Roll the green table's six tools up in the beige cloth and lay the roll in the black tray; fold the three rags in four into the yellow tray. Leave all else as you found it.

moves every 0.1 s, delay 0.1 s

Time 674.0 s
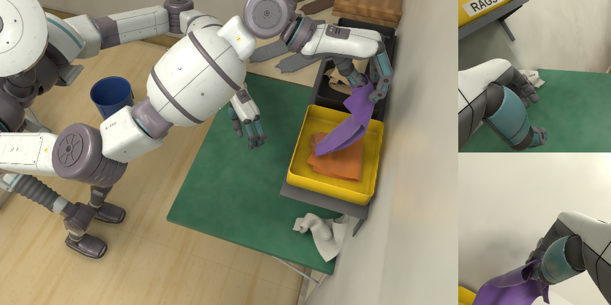C556 R567635379549583475580445475000t519548654i530563655m505562655e428662358 L512746430508596474444525579050t521477653i530407655m506407655e451730567

R487487504
R486486505
R485486505
R485486505501500501500
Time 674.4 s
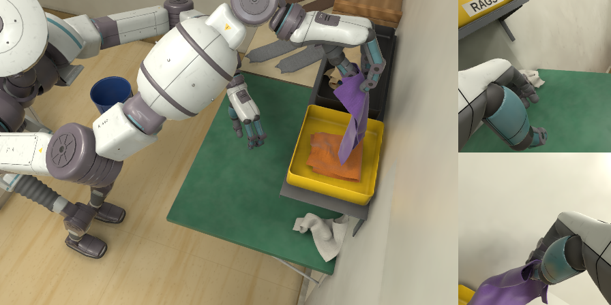C556 R561629381549584475580446475000t519548654i530563655m505562655e426659357 L512746430508596474444525579050t521477653i530407655m506407655e451730567

R485487505
R485487505500500501500e493489496
R485489505500500501500
R485489504500500501500t504518494i499489496m501494497
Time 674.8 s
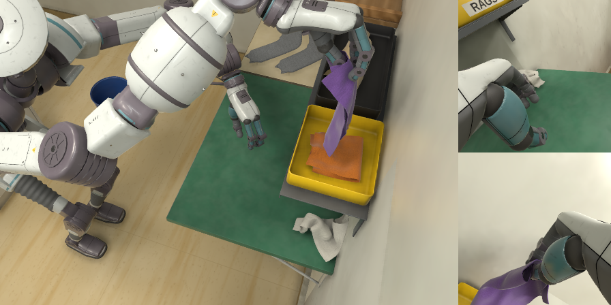C556 R555624383548584476581447474000t519548654i530563655m505562655e423656355 L512746430508596474444525579050t521477653i530407655m506407655e451730567

R485490505t504517494
R484489506500500501500
R484490506501500502500i499490496
R484490505m501495498
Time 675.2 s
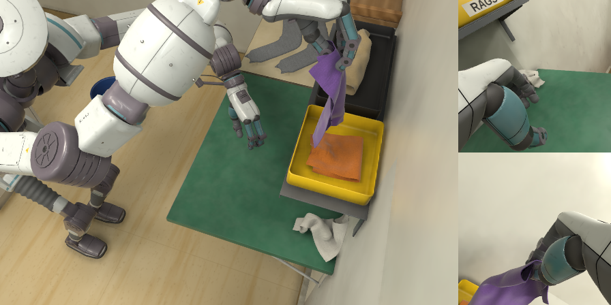C556 R548620386547585476581448474000t519548654i530562655m505561655e422654354 L512746430508596474444525579050t521477653i530407655m506407655e451730567

R484492505
R485494505500500501500t504518495
R491496503
R497498501
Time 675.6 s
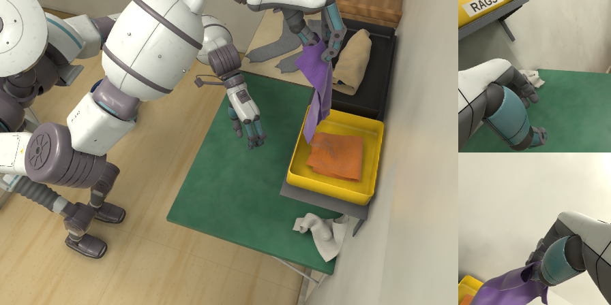C556 R542617387546586476582449474000t519547655i530561654m506561655e420652352 L512746430508596474444525579050t521477653i530407655m506407655e451730567

hold
hold
hold
hold
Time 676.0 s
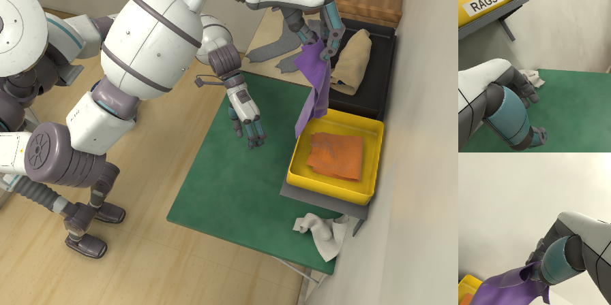C556 R543617387546586477582449474000t519547655i530562654m506561655e420652352 L512746430508596474444525579050t521477653i530407655m506407655e451730567

R493499503
R487498505500500501500
R484498505
R483500506500500501500e495497492
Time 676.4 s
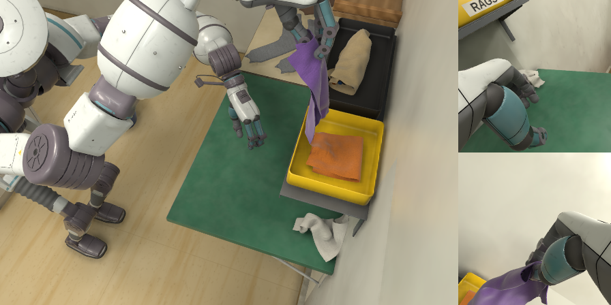C556 R538617389545586477582450474000t519547655i530562654m506561655e419652350 L512746430508596474444525579050t521477653i530407655m506407655e451730567

R482502506501500502500e494498491
R482502506t504519494i499490496e495499492
R483503506t504522493i499488496m501494497e496501492
R483504506500500501500t504520493i499489496
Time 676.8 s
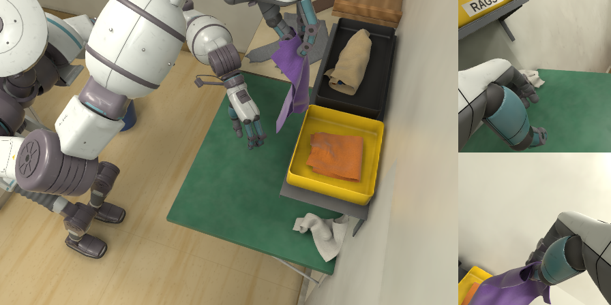C556 R531618392544587477583451474000t519547655i530562655m506561655e417652346 L512746430508596474444525579050t521477653i530407655m506407655e451730567

R484505505500500502500t504519494i499490496m501495497
R486505505
R490505504
R492506503501500501500t503518494
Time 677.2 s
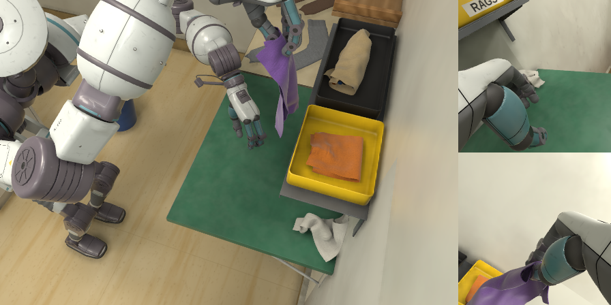C556 R525620394543587477584452474000t519547654i530562654m506561655e416653344 L512746430508596474444526579050t521477653i530407655m506407655e451730567

R495509501
R497511501500500502500
R498514500500500502500i499491497
R498516501
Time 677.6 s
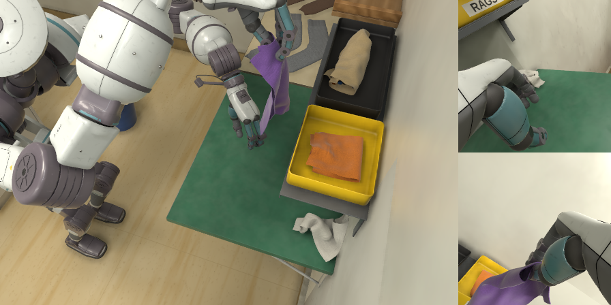C556 R523624394541588478585454474000t519547654i530561654m506561655e417655342 L512746430508596474444525579050t521477653i530407655m506407655e451730567

R498519501501500501500
R498521501e500509492
R498522501
R498522500500500501500
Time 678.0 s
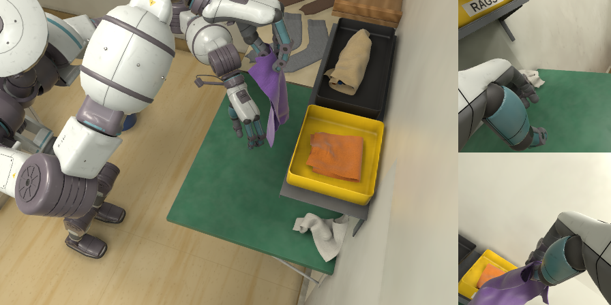C556 R522633395541589478585454473000t519547654i530562655m506562655e417660338 L512746430508596474444525579050t521477653i530407655m506407655e451730567

R498521500500500502500
R499521500
R500518501
R500515501
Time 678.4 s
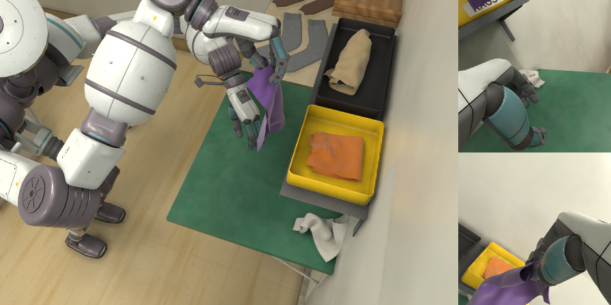C556 R522641395540589478585456473000t519547654i530562655m506562655e417665335 L512746430508596474444525579050t521477653i530407655m506407655e451730567

R499511501
R499507500
hold
hold
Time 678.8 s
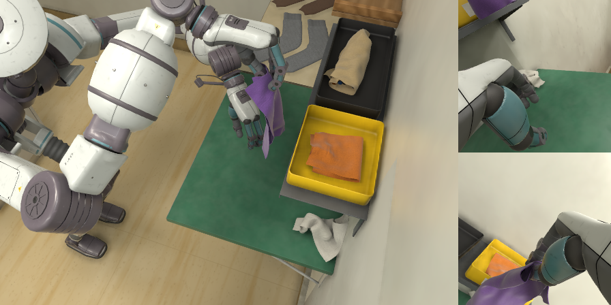C556 R522645395539589478586456473000t519547654i530562655m506562655e417667334 L512746430508596474444525579050t521477653i530407655m506407655e451730567

R500500500
hold
hold
hold
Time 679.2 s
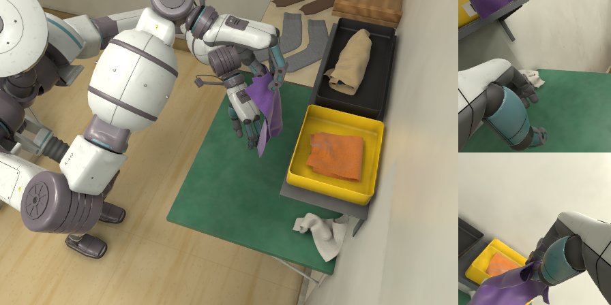C556 R522645395539589478586456473000t519547654i530562655m506562655e417667334 L512746430508596474444525579050t521477653i530407655m506407655e451730567

hold
hold
hold
hold
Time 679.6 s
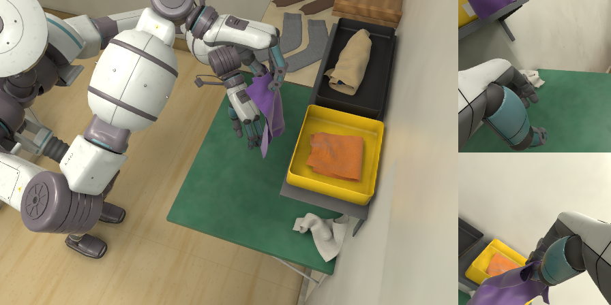C556 R522645395539589478586456473000t519547654i530562655m506562655e417667334 L512746430508596474444525579050t521477653i530407655m506407655e451730567

hold
hold
hold
hold
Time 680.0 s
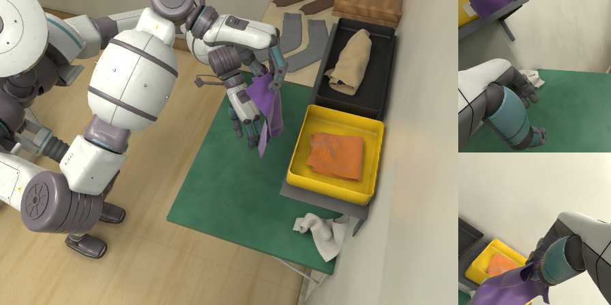C556 R522645395539589478586456473000t519547654i530562655m506562655e417667334 L512746430508596474444525579050t521477653i530407655m506407655e451730567

R501501500e498496499
R503502499e499499499
R505504498e500502499
R507507498501499500500
